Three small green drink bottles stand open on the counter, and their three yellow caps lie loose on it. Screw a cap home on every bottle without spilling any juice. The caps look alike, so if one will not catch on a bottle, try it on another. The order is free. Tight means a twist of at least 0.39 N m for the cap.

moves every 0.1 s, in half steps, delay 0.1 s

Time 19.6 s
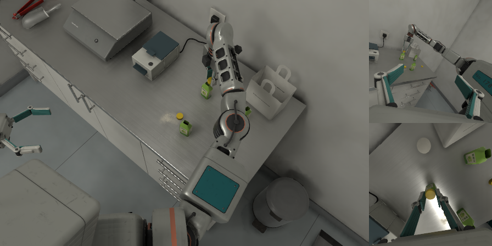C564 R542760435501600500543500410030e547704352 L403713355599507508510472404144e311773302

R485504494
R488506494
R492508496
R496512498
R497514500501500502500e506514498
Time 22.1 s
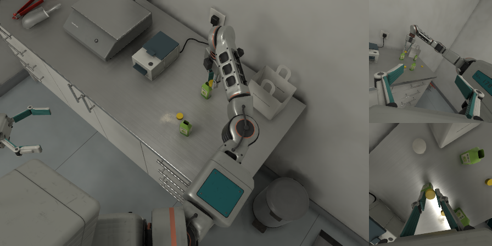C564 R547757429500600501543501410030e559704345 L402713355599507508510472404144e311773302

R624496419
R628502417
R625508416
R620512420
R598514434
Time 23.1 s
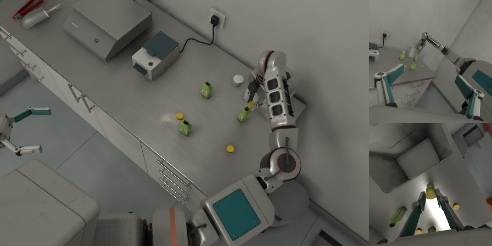C564 R583759406500600500543500410030e581706322 L403713355599507508510472404144e311773302

hold
R500500500
hold
R494502499
R490504497
R488504497
R486504495
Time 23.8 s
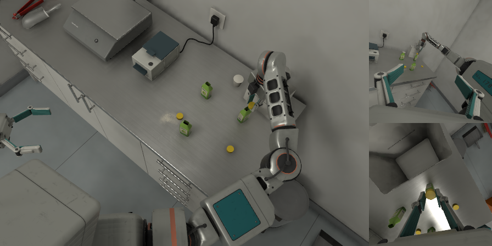C564 R583759405500600500543500410030e581706322 L402713355599507508510472404144e311773302

R486504495
R485504494
R485504494
R488504494
R492508496
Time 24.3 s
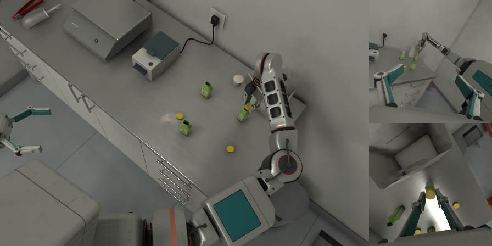C564 R580760404500600500543500410030e582706321 L402713355599507508510472404144e311773302

R496510498
R497512500
R500512500
R500512500
R500512500
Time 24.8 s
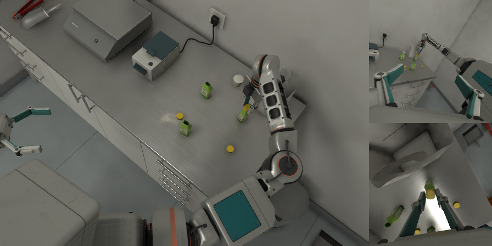C564 R579762404500600500543500410030e582707321 L402713355599507508510472404144e311773302

R500512500
R500512500
R500512500
R500500500
hold
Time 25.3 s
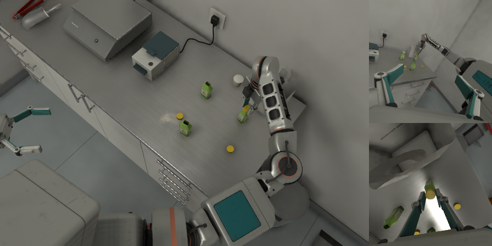C564 R579763404500600500543500410030e582708321 L402713355599507508510472404144e311773302

hold
hold
hold
hold
R500504500500528500500
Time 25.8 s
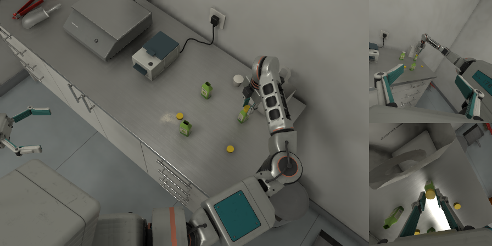C564 R579763404500600500543500410030e582708321 L402713355599507508510472404144e311773302

R500506500500558500500
R500508500500594500500
R500510500500622500500
R501510502500638500500
R500510500500648500500
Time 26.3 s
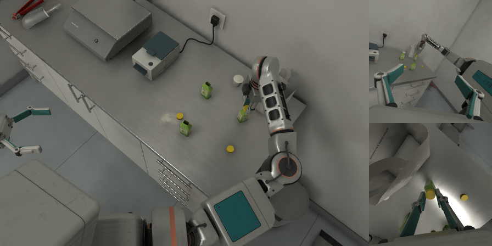C564 R579763404500600500484500401030e582709321 L402713355599507508510472404144e311773302

R501510502500650500500
R502510499500650500500
R502510499498650501500
R502510499498652501500
R500510500498652501500
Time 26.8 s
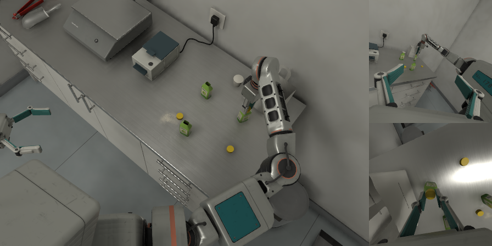C564 R579763404500600500408500461030e582712321 L402713355599507508510472404144e311773302

R500510500500652500500
R500510500500652500500
R500510500500652500500
R500510500498652501500
R500510500498650501500e498508501
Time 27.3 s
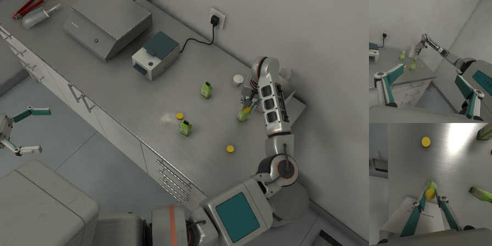C564 R579764404500600500419500559030e581715322 L402713355599507508510472404144e311773302

R500510500500650500500e500506500
R500510500500650500500e500506500
R500510500500652500500e500506500
R500510500500644500500e500504500
R501510502500606500500 Le475484494
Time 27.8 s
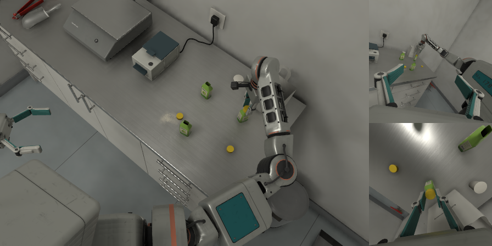C564 R579764404500600500507500600030e581716322 L402713355599507508510472404144e311773302

R501510502500562500500 Le450466487
Le431448482
Le426440478
Le429434478
Le433432478
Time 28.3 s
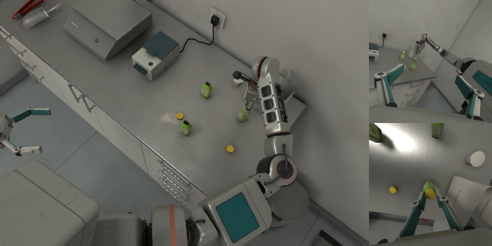C564 R579764404500600500533500594030e581716322 L403713355599507508510473404144e299764299

Le437430480
R500510500500512500500 L507504502500500500460e450440487
R500510500500536500500 L520512503501500502460
R501510502500552500500e500504500 L544526505504502505460
R501510502500554500500e502496499 L572542506506504511460
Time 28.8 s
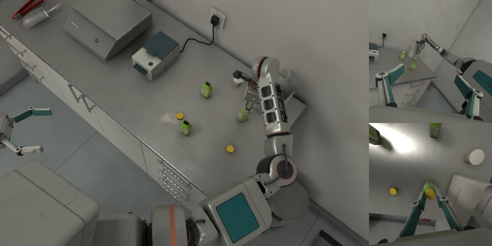C564 R579764404500600500546500589030e581716322 L405714355599508508510473404108e291754298

R501508502500544500500 L599558508508504514466
R500502500 L614568509510506517500
R494494495500506500500 L623572510512506519500
R478484487500480500500 L627574510512506519500
R455478474500452500500 L629574508512506519500
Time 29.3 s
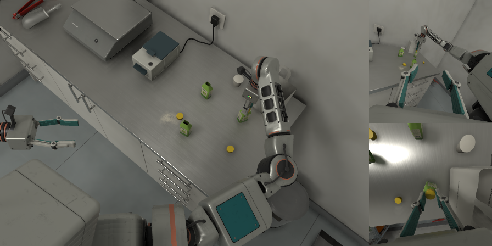C564 R578764404500600500561500580030e582715321 L424725356598517505508479402074e301756311

R429478456500422500500 L628576507512506519500
R407486442500398500500 L628576507510508520500
R392492433498382501500 L627576510510508520500
R384494429498374501500 L627576510512508519500
R383496428497370502500 L627576510512508519500
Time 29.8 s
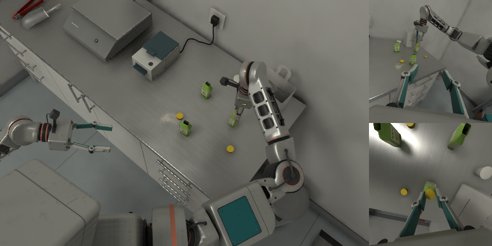C564 R561761393501600501498499600030e586713314 L452742358596529500504488401074e319756326

R380496427497370502500 L629576508512508519500
R382496426497370502500 L629576508512508519500
R380496427498370501500 L628576511512508519500
R380496427498368501500 L627576510512508519500
R380496427498368501500 L624574509510508517500
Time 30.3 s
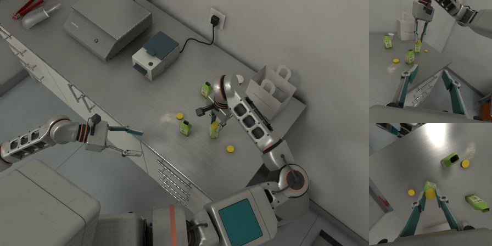C564 R540760380501600501427500568030e587712313 L474755360592540497499495400074e341755336

R380496427498368501500 L620570507509508516500
R383496428498370501500 L612564506507506512500
R384496429498374501500 L601558502
R395496436498386501500 L590552500504500505500
R417496450498408501500 L582546499
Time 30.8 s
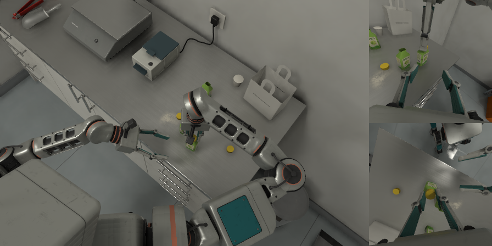C564 R517759366501600501401501487030e583710319 L497768361588548494493499400074e362754340

R444498465498436501500 L570540497e570516487
R468498481 L555532496
R486498491498484501500 L538522497
L520510500
L510504500
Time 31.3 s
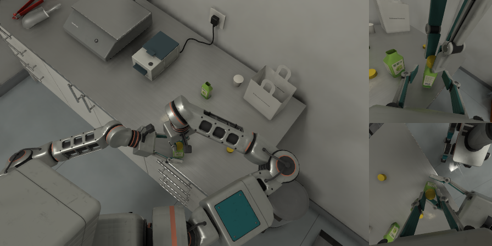C564 R508759361500600500412500453030e581710323 L509775360587548495494500400074e372756338

hold
hold
hold
L500500500500500500460
L500500500500500500460
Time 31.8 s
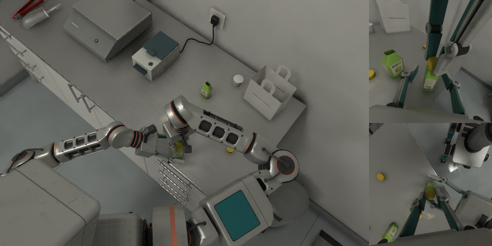C564 R507759361500600500412500453030e581710323 L509775360587548495494500400074e373756338

L500500500500500500460
L500500500500500500460
L500500500500500500481
hold
hold
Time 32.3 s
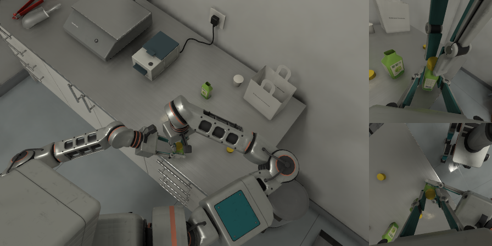C564 R507759361500600500412500453030e581710323 L509775360587548495494500400030e373756338

hold
hold
hold
R500500500500502500500
R500500500500518500500
R500500500500538500500
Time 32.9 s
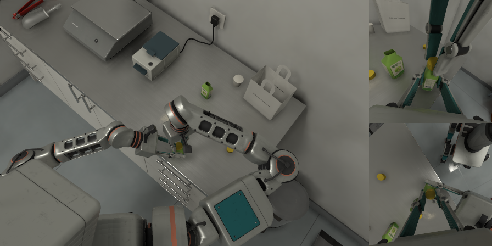C564 R507759361500600500411500454030e581710323 L509775360587548495494500400030e373756338

R500500500500552500500
R500500500500560500500
R500500500500560500500
R500500500500558500500
R500500500500554500500
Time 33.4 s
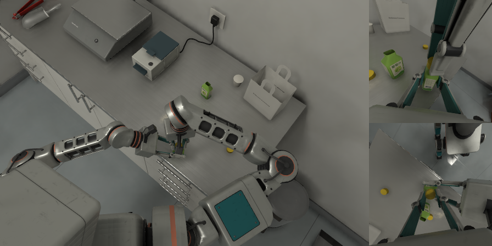C564 R507759361500600500400500493030e581712323 L509775360587548494493500400030e373756338

R500500500500552500500
R500500500500548500500
R498500501500542500500
R500500500500536500500
R500500500500530500500
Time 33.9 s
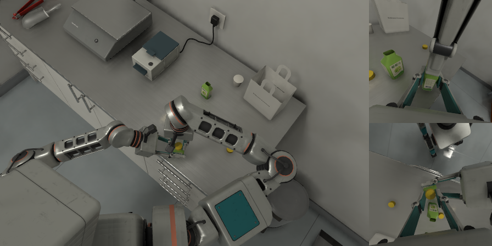C564 R507759361500600500402500522030e580713323 L509775360587548494493500400030e373756338

R500500500500522500500
R500500500500516500500
hold
R500500500500508500500
hold
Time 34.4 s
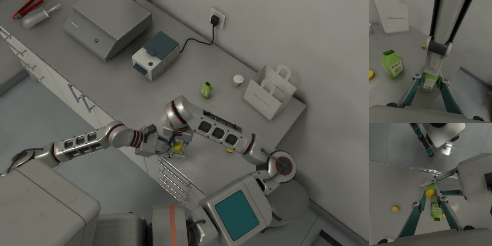C564 R507759361500600500404500529030e580714324 L509775360587548494493500400030e373756338

hold
hold
L498500501500496500534
hold
hold
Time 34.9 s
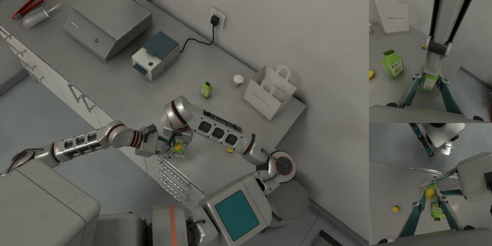C564 R507759361500600500405500530030e580714324 L509775360587548494493500400039e373756338

hold
hold
hold
L500500500
L493496500
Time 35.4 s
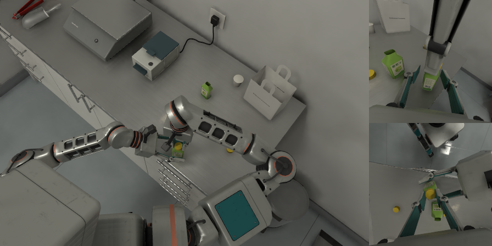C564 R507759361500600500405500531030e580714324 L509775360587548495495500400064e373756338

R501498502 L480488500
R510498507500496500500 L457476502
R524498515500492500500 L438464504
R550500530500486500500 L422456506
R575500544500480500500 L418454504
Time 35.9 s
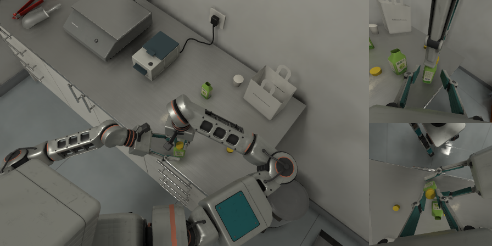C564 R512759363500600500403500526030e581713322 L499769361588548496495500400064e364755339

R595500556500476500500 L428460504
R607500562502472499500 L444470502498502501500
R612500566502470499500 L467480502
R615500566502470499500 L483490500
R615502566502470499500
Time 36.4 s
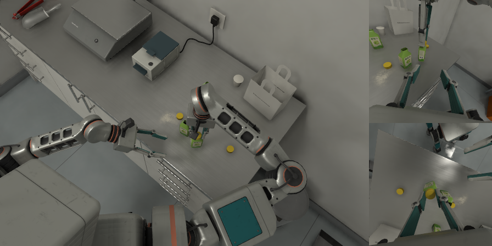C564 R533759376499600499400499507030e586711314 L490764362587549495495500400064e355752340

R615500566502470499500
R613500568502470499500 L500500500
R613500568502470499500
R613500568502470499500
R615500566502470499500
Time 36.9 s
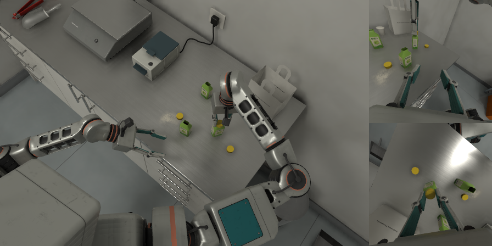C564 R553759388499600499401499489030e587709313 L490764362587549495494500400064e355752340

R614500565500468497500
R612500566502468499500
R604504562502472499500
R595510556503474498500
R570518543502480496500
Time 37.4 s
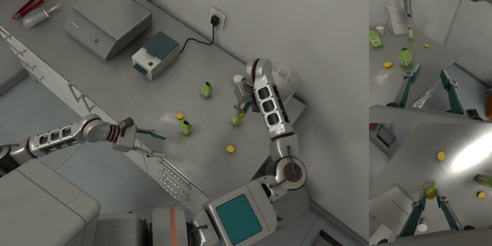C564 R576760401499600499405499468030e584708318 L490764362587549495494500400064e355752341

R546524528
R524522515
R510518507
hold
R500504503500498500524
